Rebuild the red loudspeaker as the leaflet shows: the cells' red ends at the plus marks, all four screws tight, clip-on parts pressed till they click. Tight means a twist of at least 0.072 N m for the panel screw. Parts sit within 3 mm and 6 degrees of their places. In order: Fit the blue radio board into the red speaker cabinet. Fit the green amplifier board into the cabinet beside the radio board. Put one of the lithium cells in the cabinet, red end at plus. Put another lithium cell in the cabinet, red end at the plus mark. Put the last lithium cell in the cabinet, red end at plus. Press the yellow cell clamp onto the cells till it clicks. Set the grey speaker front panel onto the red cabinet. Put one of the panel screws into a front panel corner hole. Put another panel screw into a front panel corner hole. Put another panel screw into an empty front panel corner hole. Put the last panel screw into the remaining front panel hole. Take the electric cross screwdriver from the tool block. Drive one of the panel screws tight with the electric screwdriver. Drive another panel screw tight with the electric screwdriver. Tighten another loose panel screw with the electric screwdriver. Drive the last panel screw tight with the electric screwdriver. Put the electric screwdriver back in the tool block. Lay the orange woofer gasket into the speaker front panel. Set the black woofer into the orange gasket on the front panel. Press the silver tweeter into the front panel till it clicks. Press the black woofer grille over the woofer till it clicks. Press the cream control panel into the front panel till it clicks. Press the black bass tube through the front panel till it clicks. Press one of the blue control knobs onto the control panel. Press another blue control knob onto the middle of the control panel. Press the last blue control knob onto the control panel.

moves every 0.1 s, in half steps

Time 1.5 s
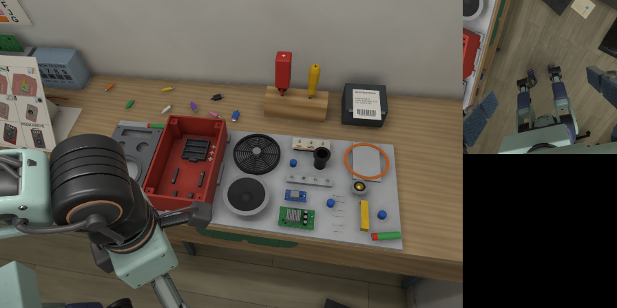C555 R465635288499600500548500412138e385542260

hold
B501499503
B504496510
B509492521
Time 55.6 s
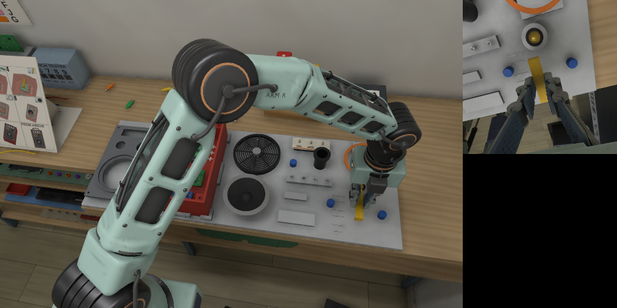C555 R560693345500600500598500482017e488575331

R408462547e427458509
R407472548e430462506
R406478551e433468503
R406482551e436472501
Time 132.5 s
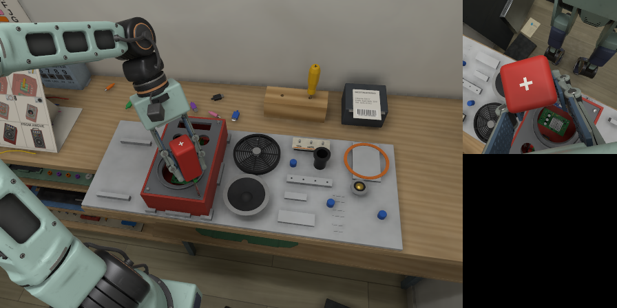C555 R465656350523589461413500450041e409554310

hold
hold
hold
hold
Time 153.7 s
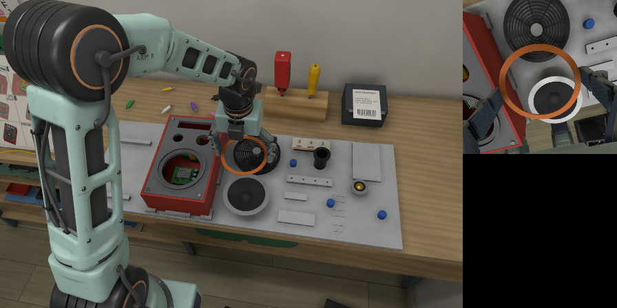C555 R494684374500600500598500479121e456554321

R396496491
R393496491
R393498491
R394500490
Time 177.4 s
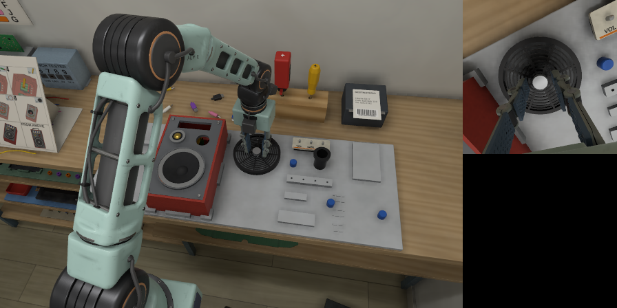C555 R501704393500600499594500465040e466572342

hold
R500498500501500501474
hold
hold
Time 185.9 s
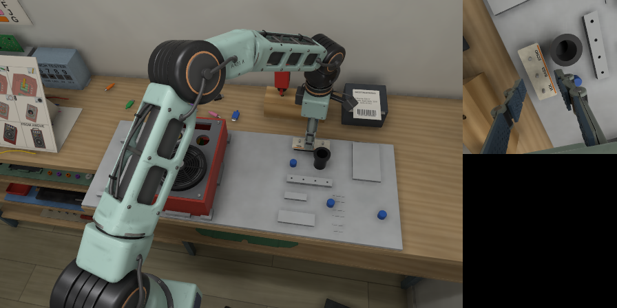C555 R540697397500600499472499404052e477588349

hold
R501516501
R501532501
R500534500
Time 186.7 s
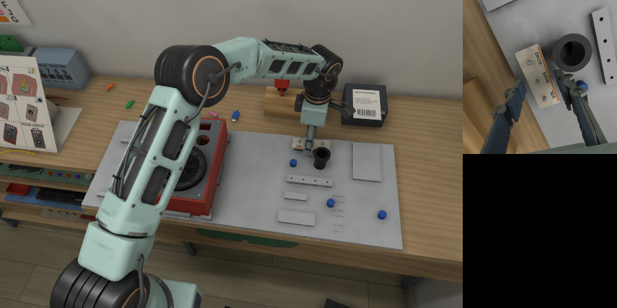C555 R540704397500600499472499404052e479592351

R500500500500500500476
hold
hold
hold
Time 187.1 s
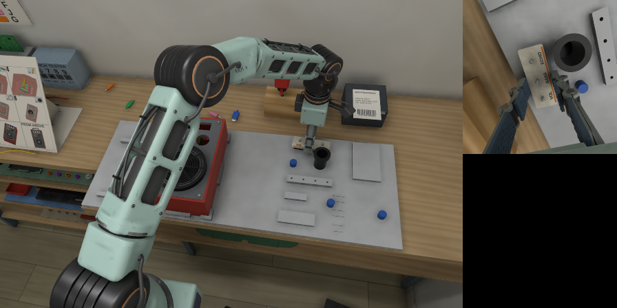C555 R540704397500600499472499404037e479592351

hold
hold
hold
hold
R501474499
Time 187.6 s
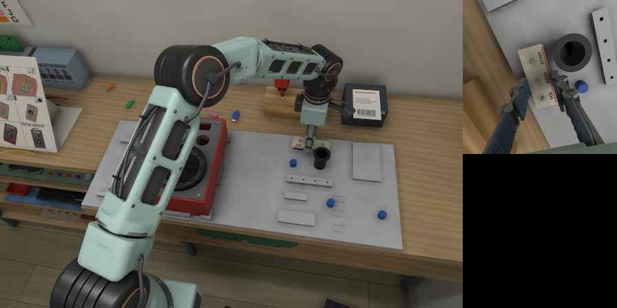C555 R540703397500600499472499404037e479592351

R497446500
R483426502
R466422504
R443432508499498501500
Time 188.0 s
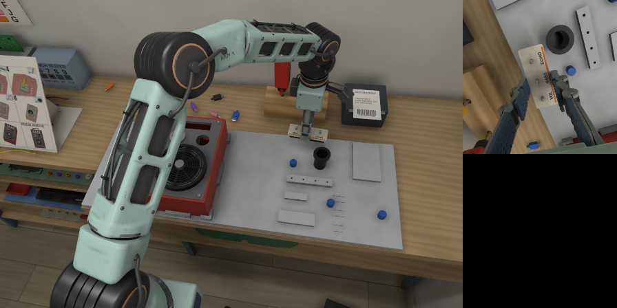C555 R535688398500600500472500404037e474583347

R420444510499496501500
R409458512
R406470512500496500500
R402478513499496501500
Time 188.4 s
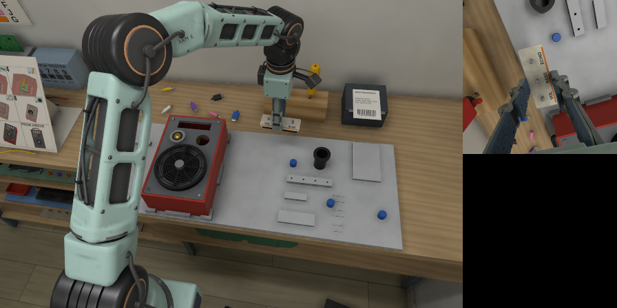C555 R518680400500600500474500403037e461572344

R400484511499496501500
R399488513499496501500
R399490513499496501500
R403490514500496500500
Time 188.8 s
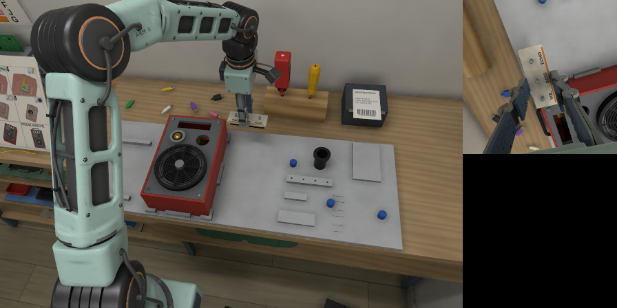C555 R496677402500600499477499403037e449566340

R402492513
R400494511499496501500e450488489
R399496513e451492490
R402500513499496501500
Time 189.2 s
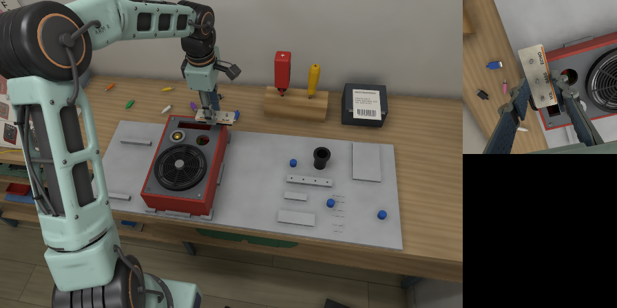C555 R471675405500600499480499402037e438563337

R409508512
R431516510501498501500
R454522506501498501500
R477516502
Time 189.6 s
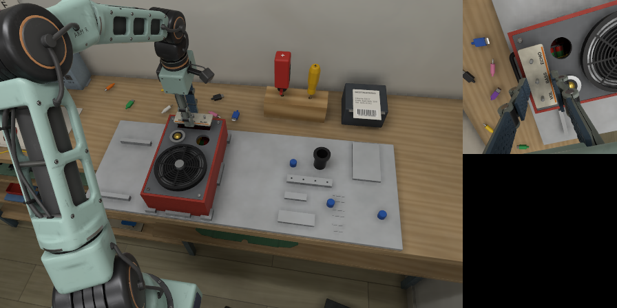C555 R457679407500600499482499402037e431563336

hold
hold
hold
R501504501
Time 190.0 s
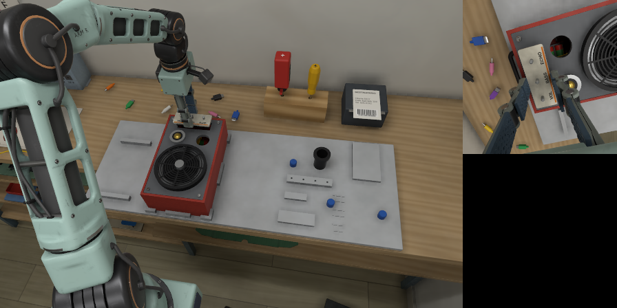C555 R457679407500600499482499402037e431563336

R501508501
R501510501
R501510499
R501514499
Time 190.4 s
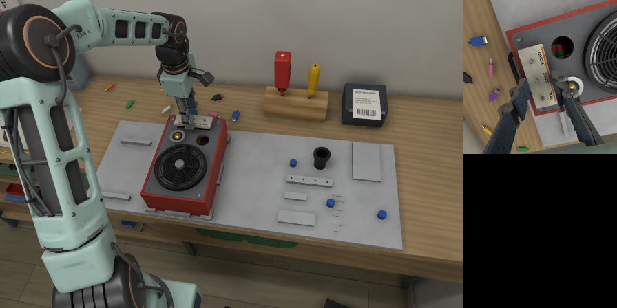C555 R457682407500600499482499402037e431564337

R500516500
R500514500
R500510500
R500506500
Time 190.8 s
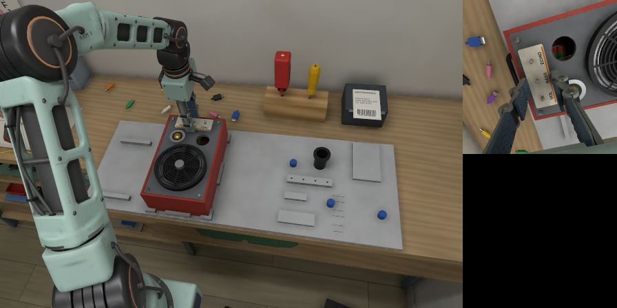C555 R457684407500600499482499402037e431565339

hold
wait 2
R500504500
R500510500
R500516500
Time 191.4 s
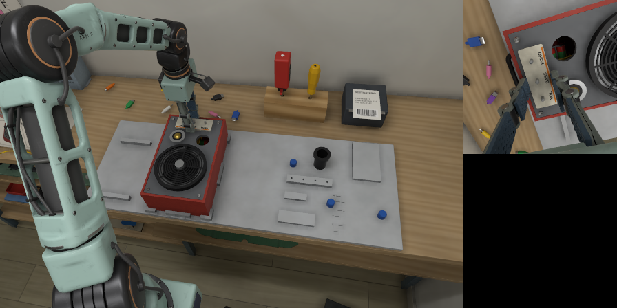C555 R457685407500600499482499402037e431566339

R500524500
R500528500
R500532500
hold
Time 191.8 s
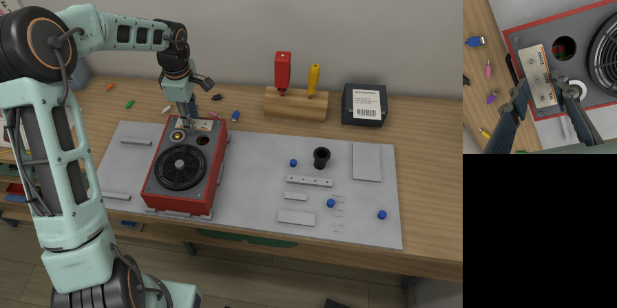C555 R457685407500600500482500402037e431566339

hold
R500526500
R500520500
R500512500
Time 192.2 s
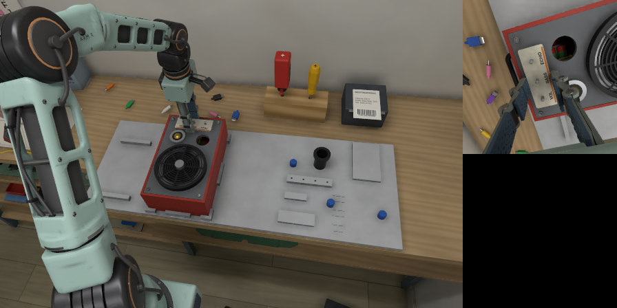C555 R457685407500600500482500402037e432566339

R500506500
R500500500
R500496500
R500494500
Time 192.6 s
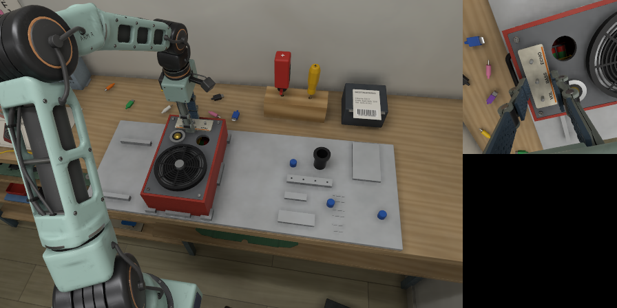C555 R457685407500600500482500402037e432565339

hold
hold
R500494500499500499510
R500494500499500499506
R500498500
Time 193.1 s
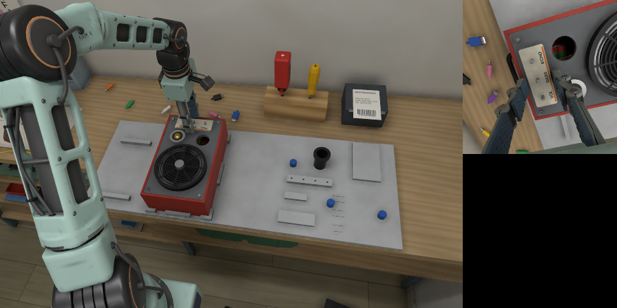C555 R457684407500600500482500402044e431565338

hold
hold
hold
hold
hold
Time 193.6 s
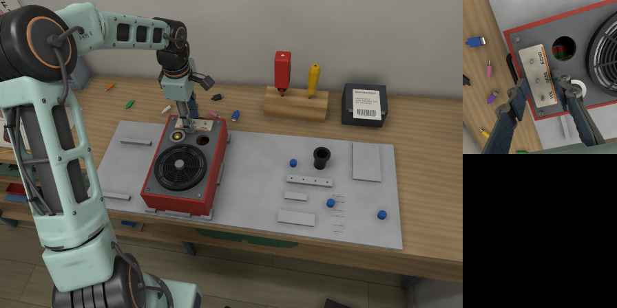C555 R457684407500600499482499402043e431565339

R500476500
R504456499
R525458491
R550472484500500500517
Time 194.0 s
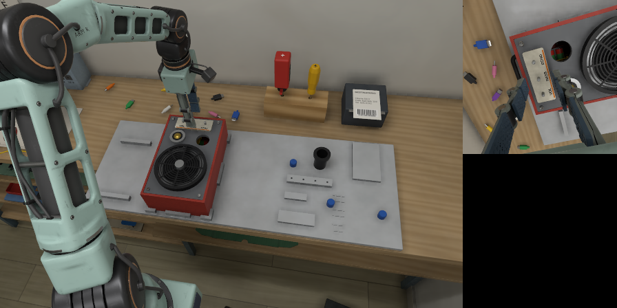C555 R461677406501600499482499402043e432563336

R579488478
R594498473
R601504472
R601508472
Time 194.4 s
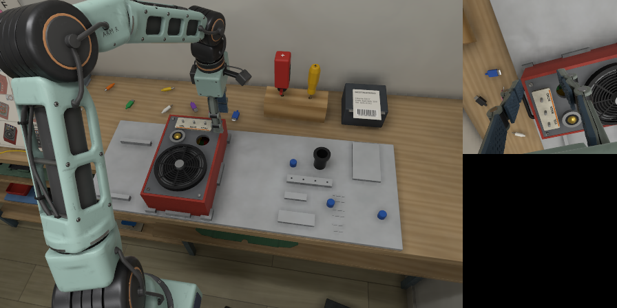C555 R482676400500600499482499402060e441562335

R599514473
R599514473
R601514472
R602516470
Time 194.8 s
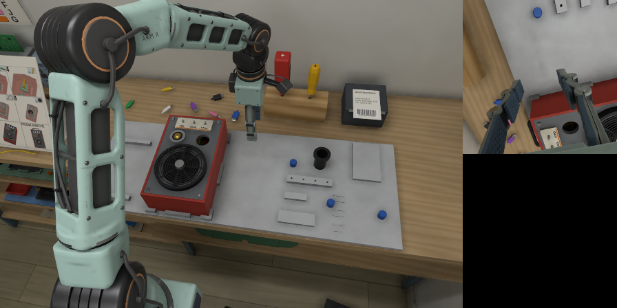C555 R504680394500600499482499402060e452564338

R602516470
R598516472
R598516472
R598516472
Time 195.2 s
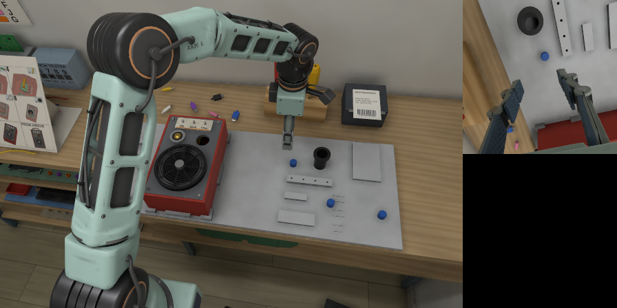C555 R526683388499600499482499402060e465570340

R598520472
R594522473
R575524479
R552524486
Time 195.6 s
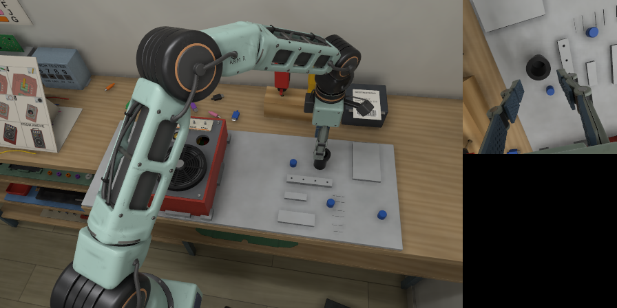C555 R544688383499600499482499402060e477577341

R524514494
hold
R500498500
hold
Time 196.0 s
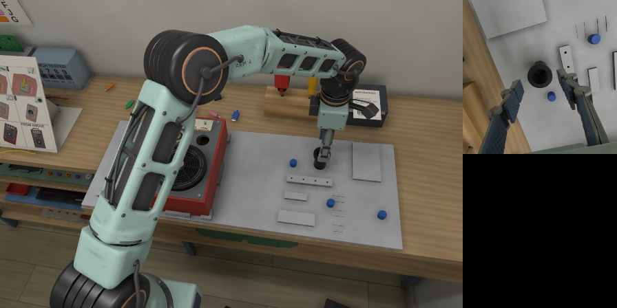C555 R546689383500600500482499402060e480579341

R500502500500498500500
R500502500500490500500
R500506500500484500500
R500514500500480500500
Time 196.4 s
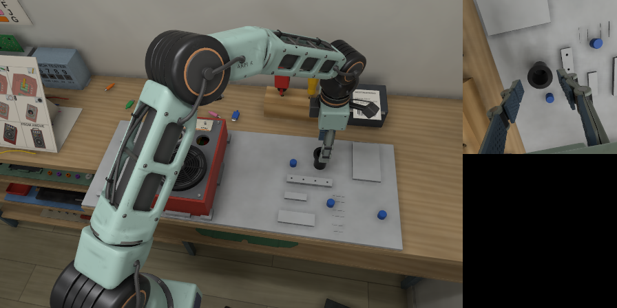C555 R546690383500600500490500400060e480579341

R500524500500478500500
R500526500500486500500
R500522500500494500500
R499514499
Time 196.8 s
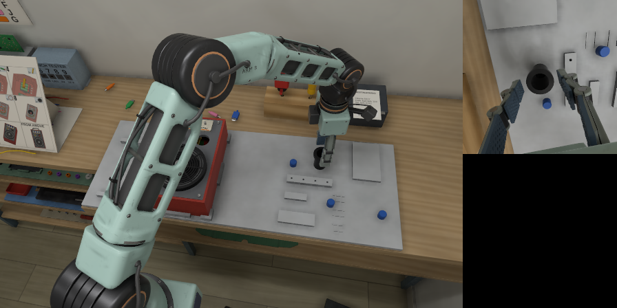C555 R546695383500600499500499400060e482581341

hold
hold
R499498501500500500476
hold
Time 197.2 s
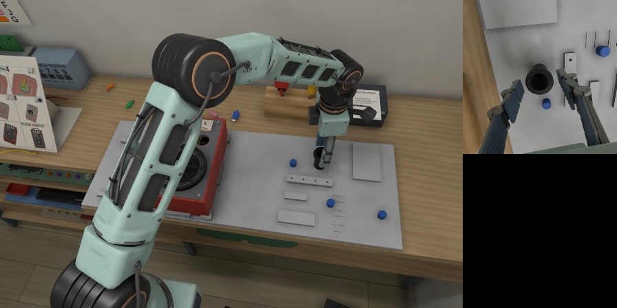C555 R546695382500600499500499400056e482581342

hold
hold
hold
hold
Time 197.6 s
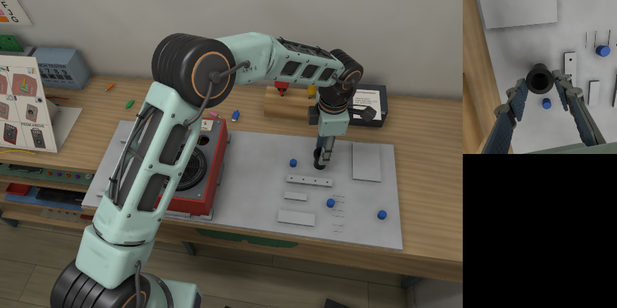C555 R546695382500600499500499400044e482581342

hold
hold
R496472501500498500500
R486442502500494500500e475472490
R460428503500484500500
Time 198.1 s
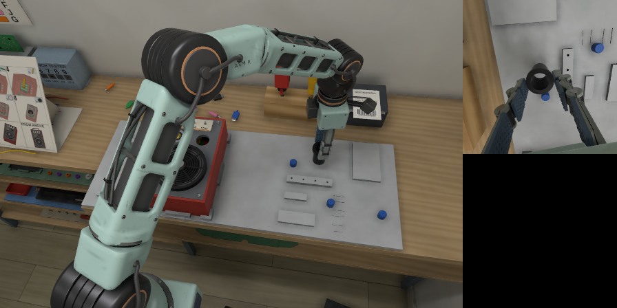C555 R543687383500600500503500400044e479578340

R436432509499472501500
R420442512499466501500
R414456512499464501500
R413468511499462501500
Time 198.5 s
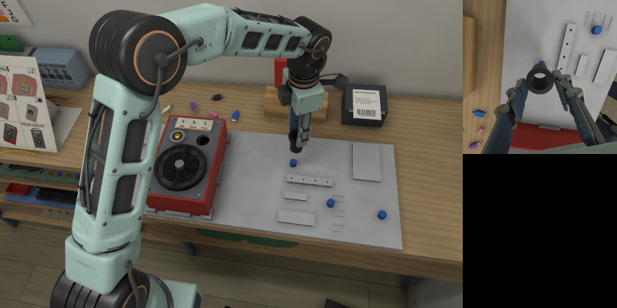C555 R526676385500600500529500404044e468566334

R414476512499462501500
R414482512499462501500
R414484512500462500500
R416486514500464500500
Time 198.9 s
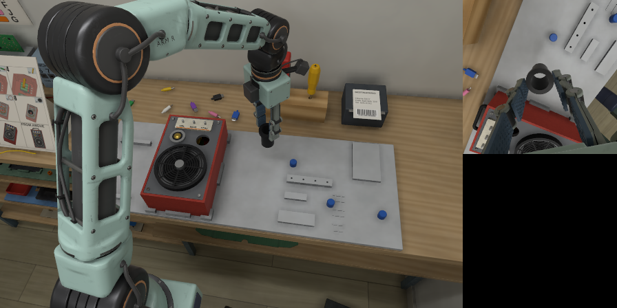C555 R509672387500600500552500415044e459559329

R414486512499464501500
R411488512499462501500
R414488512499464501500
R413490513499462501500
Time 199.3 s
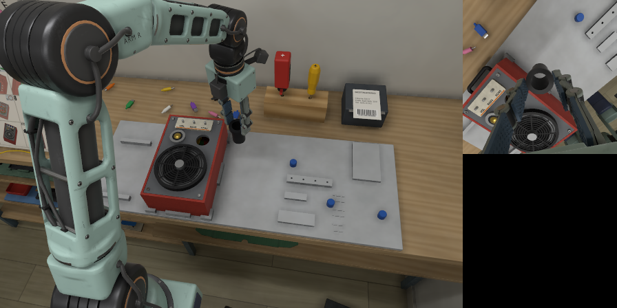C555 R488669390500600499576499436044e452555324

R414492512501464501500
R417496512501464501500
R419502511499464501500
R431514510499472501500
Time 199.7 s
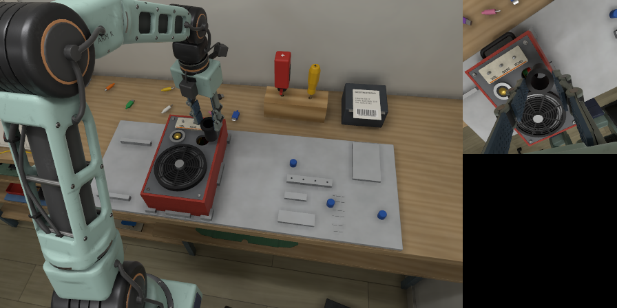C555 R470669392500600499591500459044e447553321

R450520507500480500500
R474514504501488501500
R493504501
hold
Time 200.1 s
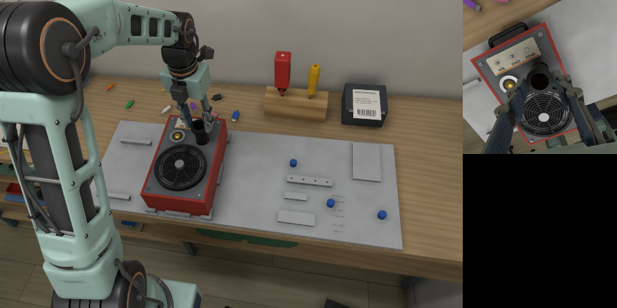C555 R465671393500600499594500465044e446553322

hold
R501506501
R501512501
R500514500
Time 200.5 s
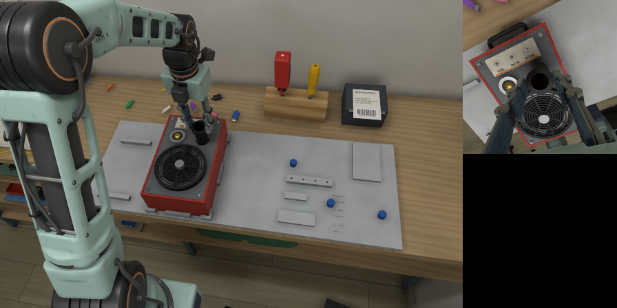C555 R465672393499600499594500465044e446554322

R500514500
R500518500
R500526500
R500530500
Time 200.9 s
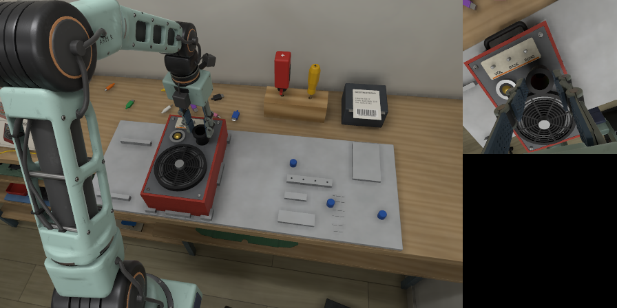C555 R465678393499600499594500465044e446555325

R500530500
R501524499
R500516500
R500508500
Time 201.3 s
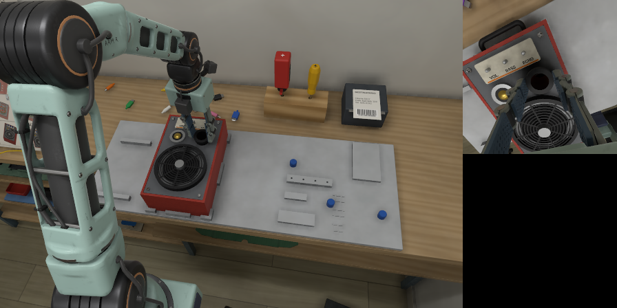C555 R465682393500600500594500465044e446556327

hold
hold
R501500501
R501494501
R500492500
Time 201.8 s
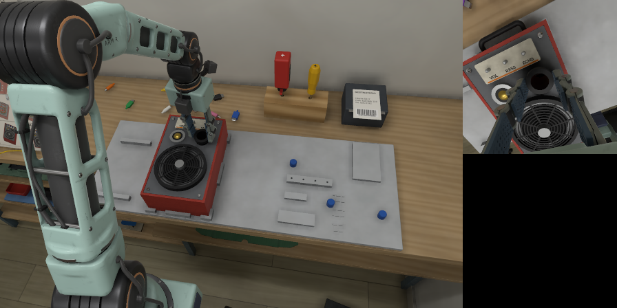C555 R465682393500600499594500465044e446556327

hold
hold
R499504501
R500506500
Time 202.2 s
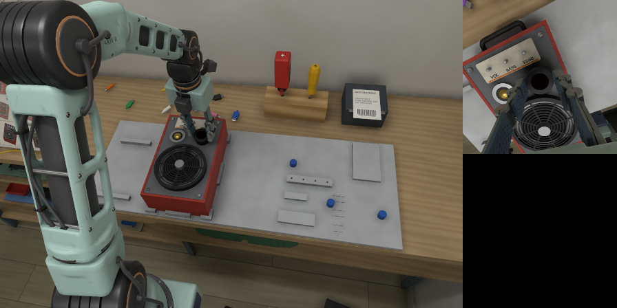C555 R465681393499600500594500465044e446556327

R500508500
R500506500
hold
hold
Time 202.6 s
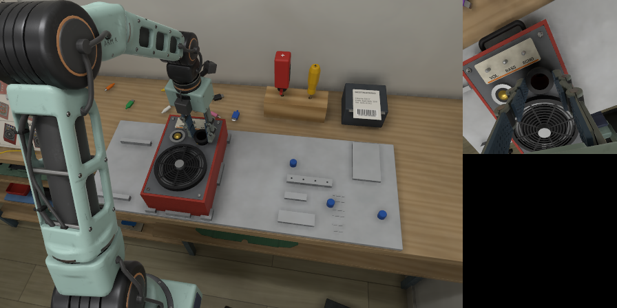C555 R465682393500600500594500465044e446556327

R500498500
R501494501
R500492500
hold
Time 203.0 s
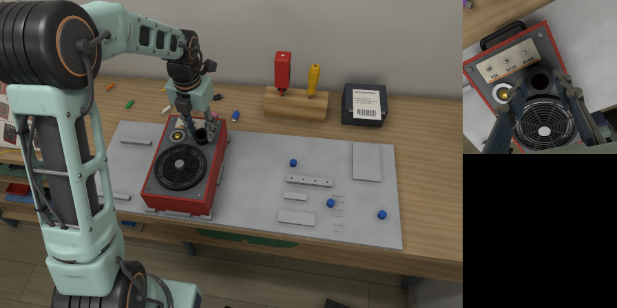C555 R465681393499600500594500465044e446556327

hold
R500504500
R500508500
R500510500
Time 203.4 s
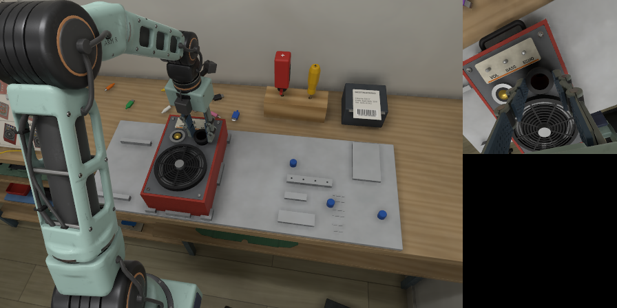C555 R465682393499600499594500465044e446556327

hold
hold
hold
R500504500
R500510500
